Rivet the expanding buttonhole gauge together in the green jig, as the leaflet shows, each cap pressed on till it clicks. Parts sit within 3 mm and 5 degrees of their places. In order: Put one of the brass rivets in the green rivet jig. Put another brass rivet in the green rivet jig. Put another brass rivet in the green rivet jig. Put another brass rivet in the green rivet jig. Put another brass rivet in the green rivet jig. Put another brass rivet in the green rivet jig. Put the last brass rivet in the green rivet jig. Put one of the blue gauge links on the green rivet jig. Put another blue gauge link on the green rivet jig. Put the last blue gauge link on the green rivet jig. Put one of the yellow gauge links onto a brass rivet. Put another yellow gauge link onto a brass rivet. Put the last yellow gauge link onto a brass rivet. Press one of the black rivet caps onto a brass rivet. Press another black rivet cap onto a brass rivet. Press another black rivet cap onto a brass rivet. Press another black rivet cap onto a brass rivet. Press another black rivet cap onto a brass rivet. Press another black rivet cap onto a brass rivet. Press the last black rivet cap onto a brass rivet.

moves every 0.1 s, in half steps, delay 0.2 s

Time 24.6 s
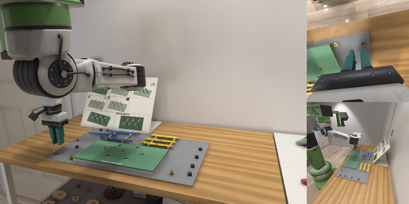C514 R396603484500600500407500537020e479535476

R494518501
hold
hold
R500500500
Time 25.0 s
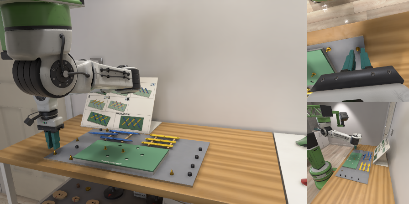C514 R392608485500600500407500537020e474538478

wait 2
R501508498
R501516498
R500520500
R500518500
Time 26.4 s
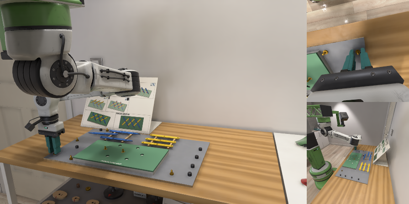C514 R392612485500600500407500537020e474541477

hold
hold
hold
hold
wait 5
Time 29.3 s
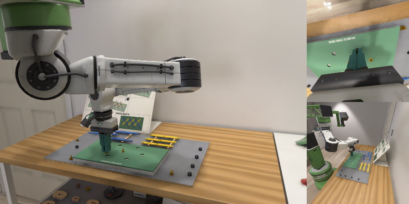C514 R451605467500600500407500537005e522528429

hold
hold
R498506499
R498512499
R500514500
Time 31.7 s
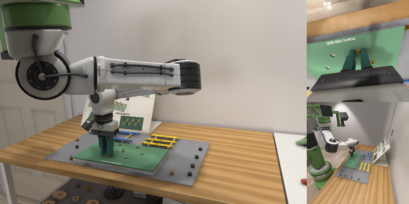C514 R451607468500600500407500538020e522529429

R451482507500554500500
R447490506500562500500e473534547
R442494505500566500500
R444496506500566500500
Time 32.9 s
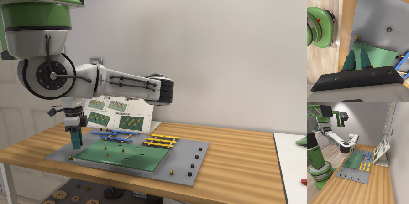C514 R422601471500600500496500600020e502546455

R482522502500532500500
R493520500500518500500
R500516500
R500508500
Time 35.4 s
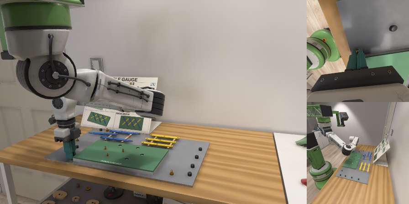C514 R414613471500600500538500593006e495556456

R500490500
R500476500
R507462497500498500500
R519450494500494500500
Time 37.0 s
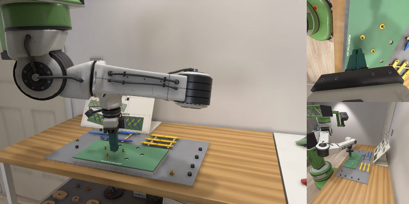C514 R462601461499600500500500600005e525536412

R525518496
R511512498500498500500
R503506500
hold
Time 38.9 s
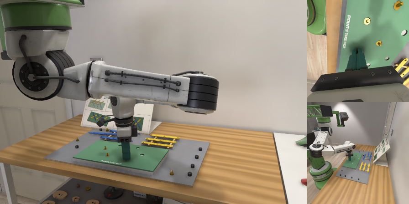C514 R471609460500600500494500600005e527536400

hold
R498496499
R498484499
R502472497500498500500
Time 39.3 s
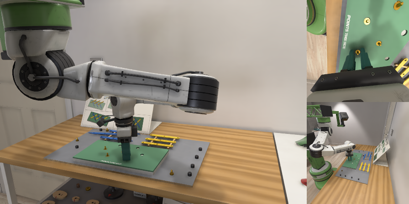C514 R471609460500600500494500600020e527536401

R517466490500488500500
R537466480500478500500
R554474470500462500500e504462429
R566484463500450500500
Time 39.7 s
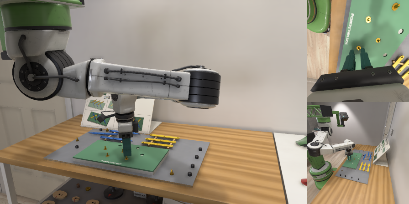C514 R472605459500600500490500600020e527532399

R572492458500444500500
R575496458500444500500
R575500458500444500500
R572500458498442499500
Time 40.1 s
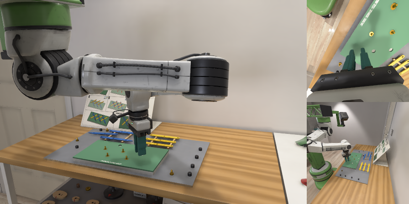C514 R487601451500600501455499589020e527524383

R572502458498442499500e482476436
R571506460500444500500e480486442
R564514462500448500500e482492453
R554520470500454500500e487496466
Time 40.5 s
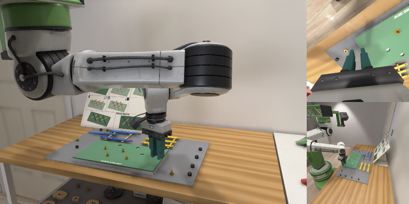C514 R502601442500600500423500564020e524517369

R533526482500468500500e493510483
R516526492500480500500
R505520496
R501508498
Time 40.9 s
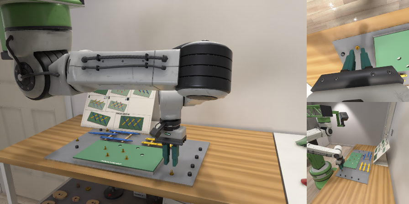C514 R511606437499600500408499540020e522516361

R500504500
hold
R500500500
hold
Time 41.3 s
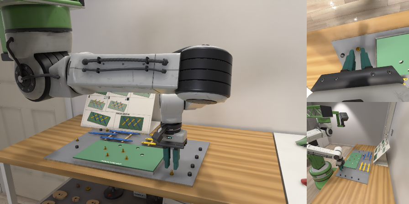C514 R512608437499600500407499538020e522518361

hold
R498508499
R497518500
R499520502
R500516500
R500512500
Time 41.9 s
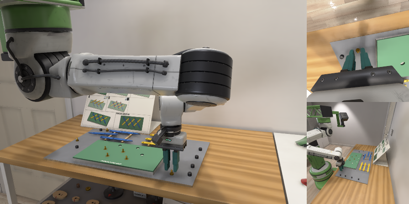C514 R511610437500600500407500538020e522520361

R500508500
hold
R498500499
hold
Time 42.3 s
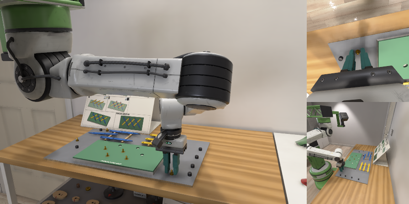C514 R512613437500600500407500538020e522521362

hold
hold
R500500500500498500480
hold
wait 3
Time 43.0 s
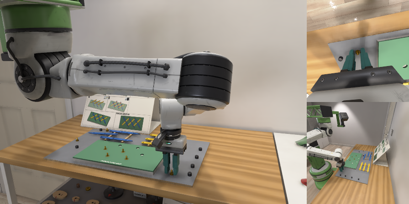C514 R511613437500600500407500537020e522521362

hold
hold
hold
R500490500
R500476500
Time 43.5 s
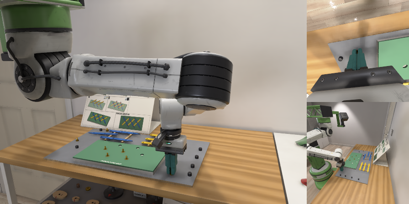C514 R511613437500600500407500537005e522521362

R495458507
R484448518
R466450540
R443468565500500500500e524498569
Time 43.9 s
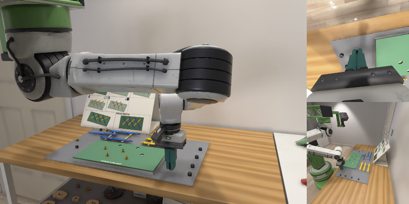C514 R511607438500600500407500537005e522518361

R429486582
R424496588
R429502582
R438508573
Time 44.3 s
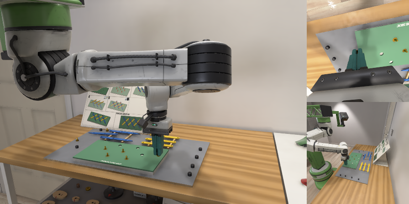C514 R501601449500600500407500537005e526516375

R449514557
R464520540
R481520523
R493514510
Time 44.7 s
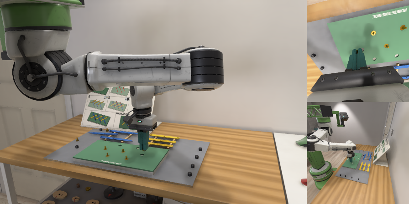C514 R487603465500600500407500537005e528520396

R499508502
R500502500
hold
hold
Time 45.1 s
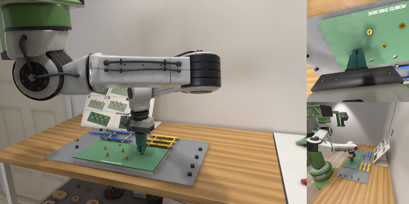C514 R485606467500600500407500537005e528523401

hold
R501506498
R500512497
R498514499
R500512500
R500510500
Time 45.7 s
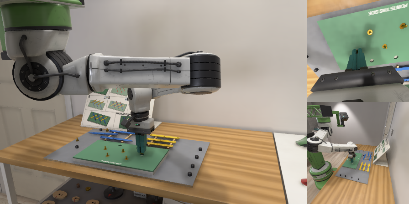C514 R485607467500600500407500537005e528524401

R500506500
hold
hold
R500500500500500500515
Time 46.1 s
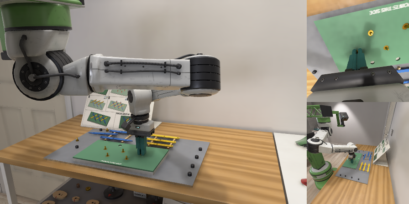C514 R485609467500600500407500537005e528525401

hold
hold
hold
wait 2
R498496499
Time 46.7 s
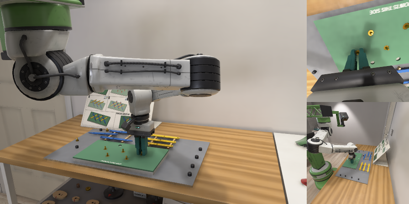C514 R485609467500600500407500537012e528525401

R498484499e500498497
R496470502
R480464515
R457464529
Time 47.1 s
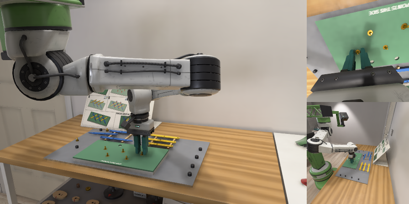C514 R485607467500600500407500537020e528525401

R434474544
R418484552
R409494558
R409498558e466522609
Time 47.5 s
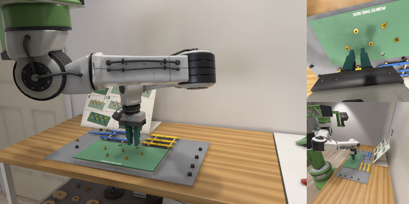C514 R475601474500600500407500537020e527522410

R411500559
R411500559
R409498558
R409500558
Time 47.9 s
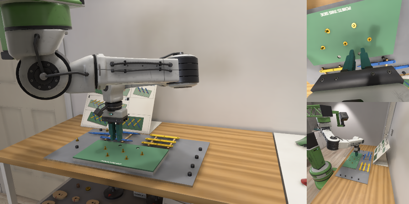C514 R456601486500600500407500537020e521526433

R409500558
R411498559
R411498559
R411500559e422514575
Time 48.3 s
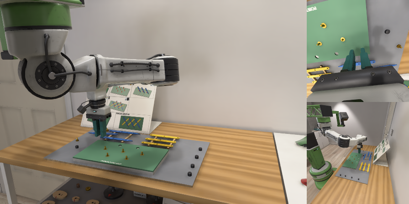C514 R437601498500600500407500537020e508527453

R409500558
R412502558
R421510552
R435518542
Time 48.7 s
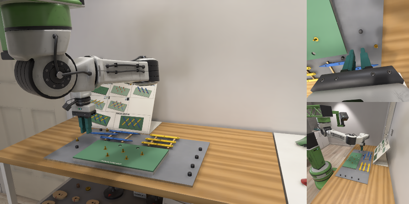C514 R418601510500600500407500537020e492530469

R457526529
R477528515
R492522504
R499512502
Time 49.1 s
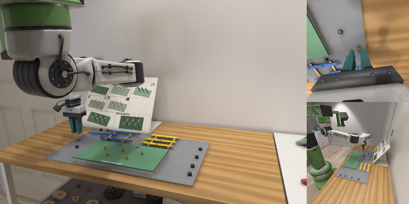C514 R407604517500600500407500537020e478532477

hold
R500502500
hold
hold
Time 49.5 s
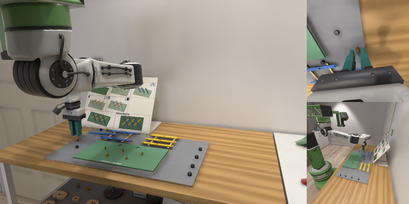C514 R406608518500600500407500537020e476534478

hold
R501508498
R501516498
R500520500
R500518500
R500512500
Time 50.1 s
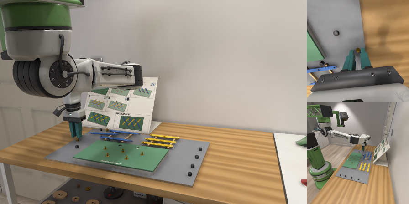C514 R406610518500600500407500537020e477535478

R500506500
hold
hold
hold
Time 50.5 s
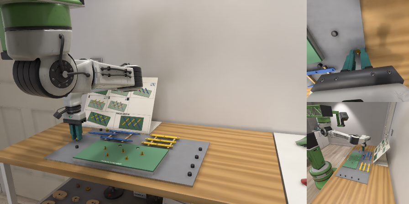C514 R406612518500600500407500537020e476536477

R500500500500500500480
hold
hold
hold
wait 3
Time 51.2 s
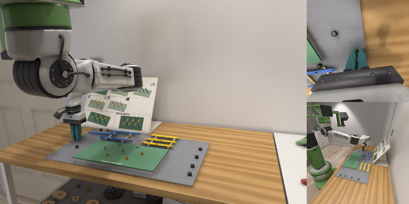C514 R406613518500600500407500537006e476536477

hold
R500490500
R500476500
R506460495
R518448488
